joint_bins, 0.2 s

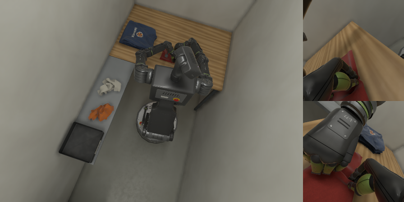R joints 67 5 -78 24 110 -59 -75, 608 -45 17, -1 1 -100, 19 98 0, 1, tips 14 34 125, 22 49 125, 1 50 126, -13 47 122, -28 49 110. L joints 57 13 -72 64 87 -60 -58, 494 -31 17, 1 0 -100, 8 100 0, 0, tips 15 -40 126, 21 -54 127, 2 -50 126, -13 -48 122, -28 -49 109. Torso joints 445. Base. Camera -518 124 1412, 36 -1 -93, 18 -98 7

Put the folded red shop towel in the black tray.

128 128 128 128 128 128 128 0 128 128 128 128 128 128 128 128 128 128 128 128 128 128 128 128 127 128 127 128 128 128 0 128 128 128 128 128 128 128 128 128 128 128 128 128 128 128 128 128 128 128
